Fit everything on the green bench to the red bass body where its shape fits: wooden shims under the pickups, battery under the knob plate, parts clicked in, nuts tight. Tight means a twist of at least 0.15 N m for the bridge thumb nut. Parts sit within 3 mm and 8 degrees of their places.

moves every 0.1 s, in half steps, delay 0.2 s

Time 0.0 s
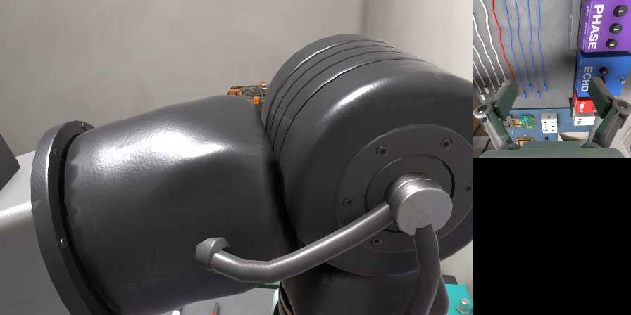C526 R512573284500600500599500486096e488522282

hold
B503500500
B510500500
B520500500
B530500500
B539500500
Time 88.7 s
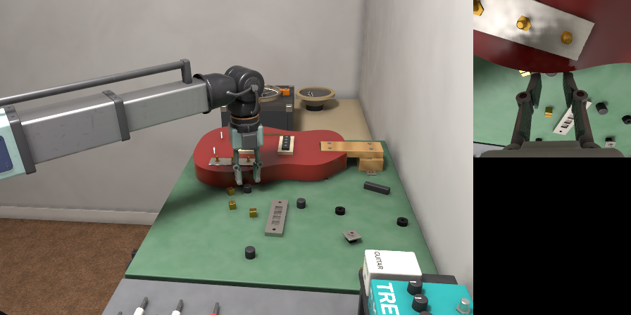C526 R500620469500600500598500520031e479563456

R499528502
R500528500
R500524500
R500518500
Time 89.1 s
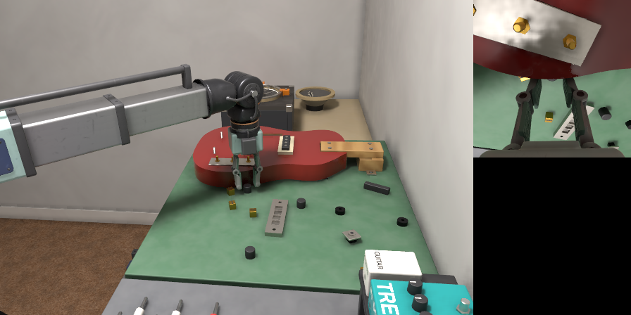C526 R500624469500600500598500520031e479567456

R500512500
hold
hold
R500500500499500502469
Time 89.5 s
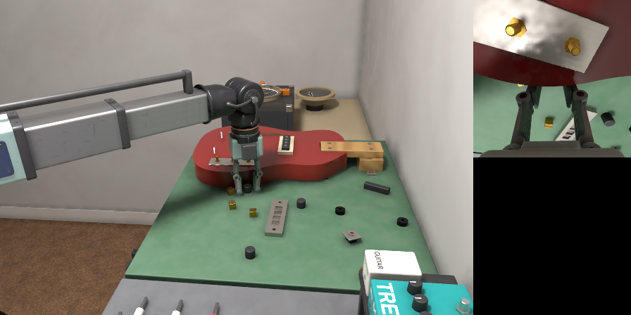C526 R500626469500600500598500520031e479569456

hold
hold
hold
R500498500
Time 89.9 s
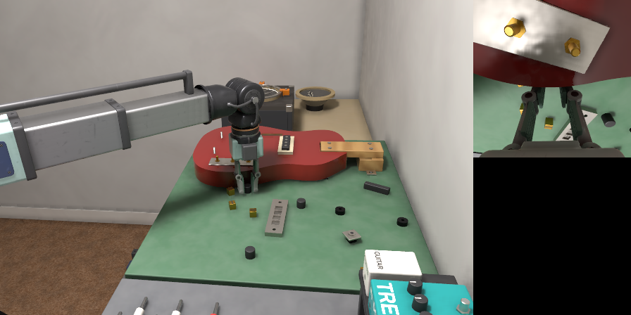C526 R500626469499600500598501520019e479569456

R500488500
R500474500
R500452500
R500434500
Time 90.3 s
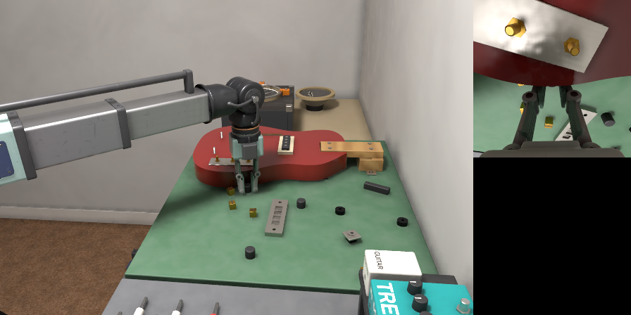C526 R500625469499600500598501520019e479568456

R500420500
R500412500
R500406504
R500404513
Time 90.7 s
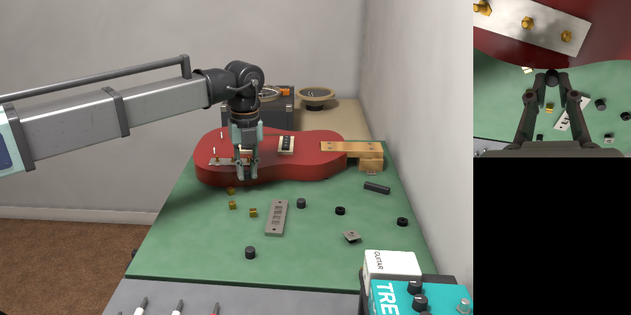C526 R500613469500600500598501520019e479558456

R503410537
R505420560
R507444574
R508470572
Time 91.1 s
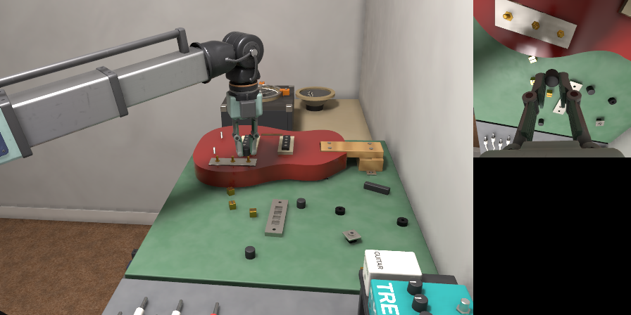C526 R500599474499600500598501520019e480545460

R506502554
R503526532
R502548514
R500558504
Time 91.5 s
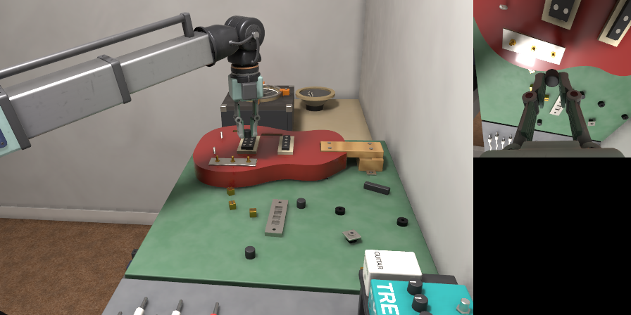C526 R501596483499600499598501520019e482543469

R499554502501500498500
R500542500
R500528500
R500518500
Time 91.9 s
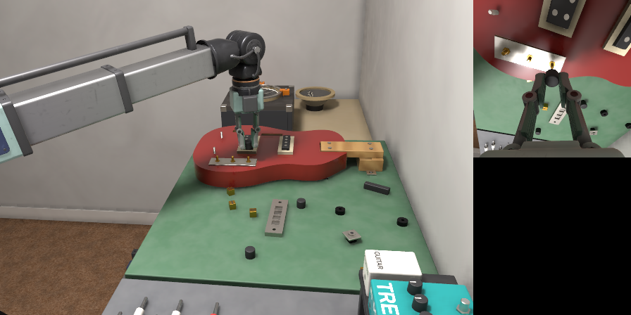C526 R501605484500600500598500520019e481550469

R500510500
hold
hold
hold
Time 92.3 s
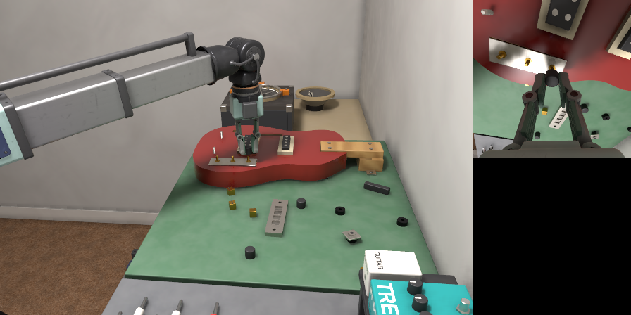C526 R501607484500600500598500520019e481552469

R500504500
R501510498
R501518498
R501522498
R500524500
